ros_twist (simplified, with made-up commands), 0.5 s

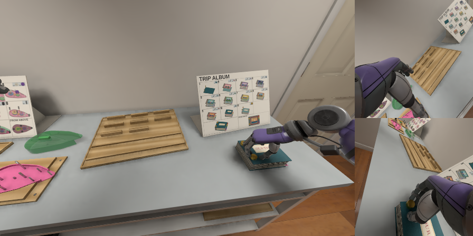R 525 -230 62, 0 0 -100, 32 95 0, 24, tips 13 26 124, 25 67 125, 7 64 124, -10 44 56. L 290 380 362, 0 0 -100, -100 0 0, 96, tips 15 12 123, 21 -106 124, 4 -106 125, -13 -107 122. Base. Head 9 36. Camera 188 14 452, 79 13 -59, 16 -99 0

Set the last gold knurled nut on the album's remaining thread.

right_twist: {linear: {x: 0.000, y: 0.000, z: 0.001}, angular: {x: 0.00, y: 0.00, z: 0.98}}
right_gripper: {position: 0.013}
right_thumb: {thumb_x: 0.005, thumb_y: 0.022, thumb_z: -0.004}
right_index: {index_x: -0.003, index_y: -0.003, index_z: -0.001}
right_middle: {middle_x: -0.001, middle_y: -0.011, middle_z: -0.001}
right_ring: {ring_x: 0.000, ring_y: -0.008, ring_z: 0.020}
left_twist: {linear: {x: 0.000, y: 0.000, z: 0.000}, angular: {x: 0.00, y: 0.00, z: 0.00}}
left_gripper: {position: 0.096}
left_thumb: {thumb_x: 0.000, thumb_y: 0.000, thumb_z: 0.000}
left_index: {index_x: 0.000, index_y: 0.000, index_z: 0.000}
left_middle: {middle_x: 0.000, middle_y: 0.000, middle_z: 0.000}
left_ring: {ring_x: 0.000, ring_y: 0.000, ring_z: 0.000}
cmd_vel: {linear: {x: 0.000, y: 0.000}, angular: {z: 0.000}}
head: {pan: 0.00, tilt: 0.00}
